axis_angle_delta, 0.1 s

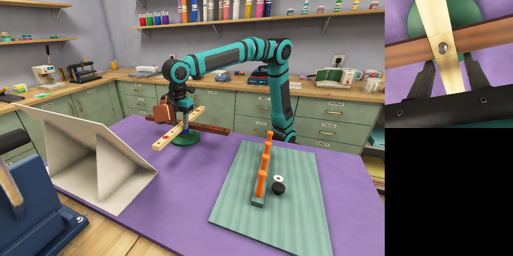R 740 -327 86, 0 0 -100, -12 99 0, 44. Camera 1284 119 440, -72 -51 -47, -56 83 -5

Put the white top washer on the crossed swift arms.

position: 0.0 0.2 3.1; rotation: 0.06 0.06 1.00 1.0
